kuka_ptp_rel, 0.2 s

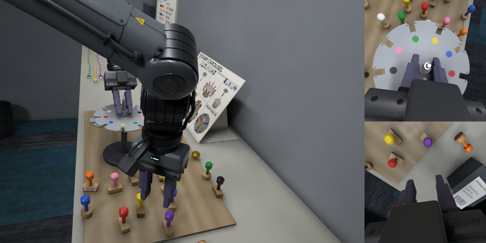R joints -5 61 -20 86 -62 -27 23, 311 -500 172, 0 0 -100, 86 -51 0, 38. L joints -13 1 -41 92 -24 -49 -17, 248 -147 180, 12 -60 -79, -98 -20 0, 23. Torso joints 696. Base. Camera 246 -852 537, 23 85 -48, 97 -20 11

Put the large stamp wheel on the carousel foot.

R: PTP_REL {A1 0.06, A2 -0.08, A3 -0.05, A4 -0.10, A5 0.04, A6 -0.03, A7 -0.08}
L: PTP_REL {A1 1.13, A2 -0.66, A3 0.06, A4 -6.09, A5 1.66, A6 4.51, A7 -2.41}
L: GRIP(0.0)
